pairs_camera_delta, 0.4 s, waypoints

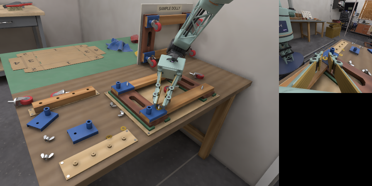R 88 37 725, -32 79 -53, -95 -23 22, 22. Base. Camera 1297, 7 -84 -54

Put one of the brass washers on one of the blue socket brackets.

position x=+0 y=+0 z=+0 rotation rx=+0.4 ry=+0.6 rz=-0.2 grip=+14 | base forward=+0 left=+0 turn_left=+0.0
